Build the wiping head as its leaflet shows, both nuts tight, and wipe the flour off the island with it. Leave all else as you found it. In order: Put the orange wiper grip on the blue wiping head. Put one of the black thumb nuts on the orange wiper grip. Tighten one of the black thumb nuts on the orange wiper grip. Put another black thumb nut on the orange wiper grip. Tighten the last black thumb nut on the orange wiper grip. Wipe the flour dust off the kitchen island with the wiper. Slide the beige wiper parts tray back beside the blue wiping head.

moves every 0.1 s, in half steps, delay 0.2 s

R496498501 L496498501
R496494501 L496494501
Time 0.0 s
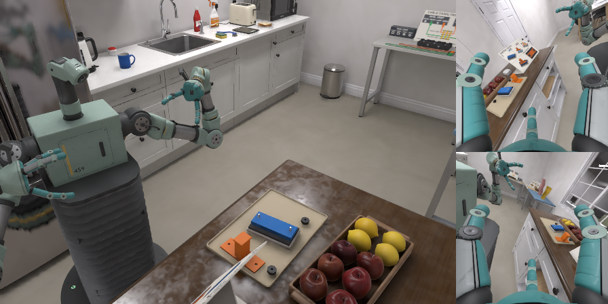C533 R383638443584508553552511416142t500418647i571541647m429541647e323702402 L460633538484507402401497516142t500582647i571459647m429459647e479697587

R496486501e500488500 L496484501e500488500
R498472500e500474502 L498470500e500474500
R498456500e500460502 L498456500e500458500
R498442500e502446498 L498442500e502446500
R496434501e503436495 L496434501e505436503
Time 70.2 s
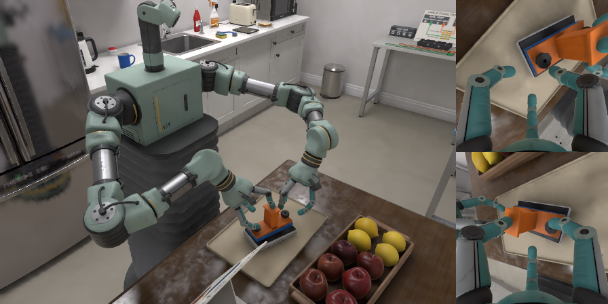C533 R522674434561579504421561493066t500456647i535520646m466520646e430639392 L548683452460588475427453450063t500540647i534480647m465480647e566630537

hold
Rt500514499
Rt500514499
Rt500515499
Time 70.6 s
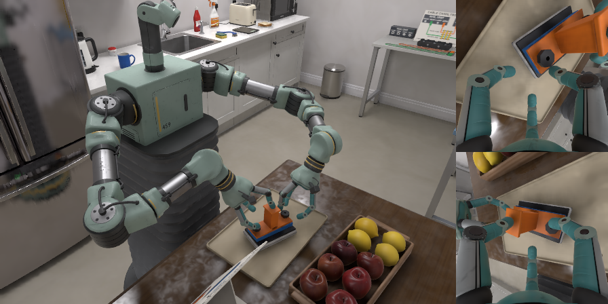C533 R522674434562579504422562493065t500458647i535520646m466520646e430639392 L548685453457587475424450458063t500540647i534480647m465480647e565632537

hold
Rt500515498
Rt500515498
hold
Rt500515498 L502500498
hold
Rt500515497
Rt500516497 L500498500
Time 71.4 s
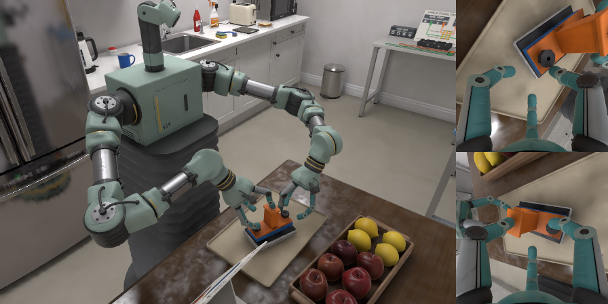C533 R522674434562579504422562493064t500459647i535520646m466520646e430639392 L548686452457587475424450458063t500540647i534480647m465480647e565632536

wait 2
L522498501
L544498495500498502500
L552500480
L543500461
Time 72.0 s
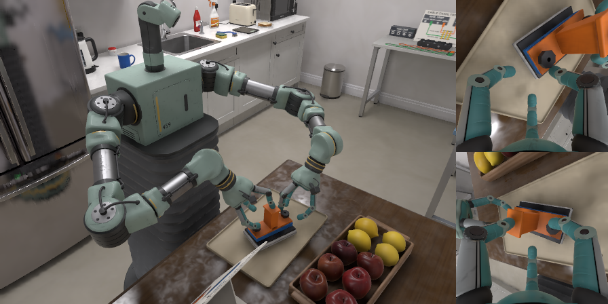C533 R522674434562579504422562493064t500459647i535520646m466520646e430639392 L550686452457587475424450458063t500540647i534480647m465480647e565631536

L518498445
Rt500516498 L489500443
L463500459
L447500482t500504501
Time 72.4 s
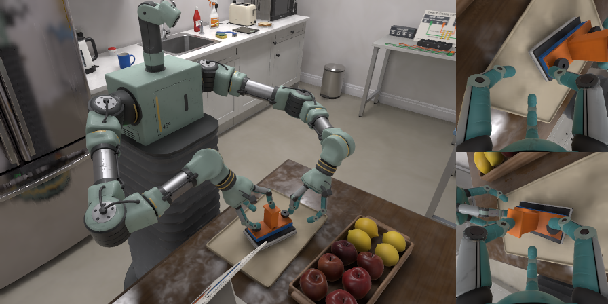C533 R522674434562579504422562493064t500460646i535520646m466520646e430639392 L556686446456586475425450457061t500537646i534480647m465480647e563630528

L447500512
L455500537
L480500554t500502500
Rt500517497 L509500557
